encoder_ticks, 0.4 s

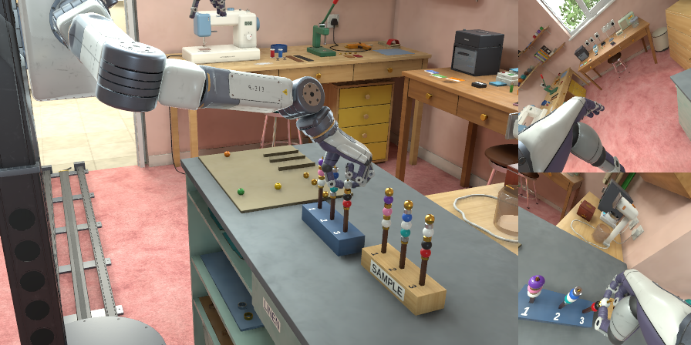R joints 27 84 -41 97 59 -46 41, 519 -534 133, 0 0 -100, 95 -30 0, 5, tips 18 32 107, 18 60 108, 7 45 64, -10 42 58, -22 42 52. L joints 80 73 -51 117 69 -96 52, 500 375 385, 0 0 -100, -96 -29 0, 96, tips 15 12 123, 21 -106 124, 4 -106 125, -13 -107 122, -28 -104 102. Torso joints 760. Base. Camera -22 -1452 591, 33 87 -37, 93 -36 0
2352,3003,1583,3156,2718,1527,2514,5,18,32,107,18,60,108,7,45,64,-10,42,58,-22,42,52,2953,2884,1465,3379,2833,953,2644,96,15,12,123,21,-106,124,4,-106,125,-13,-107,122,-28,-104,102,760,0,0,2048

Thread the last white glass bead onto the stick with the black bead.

2351,3002,1582,3155,2715,1529,2517,11,18,27,107,18,64,108,7,45,64,-11,41,58,-21,41,52,2953,2884,1465,3379,2833,953,2644,96,15,12,123,21,-106,124,4,-106,125,-13,-107,122,-28,-104,102,760,0,0,2048
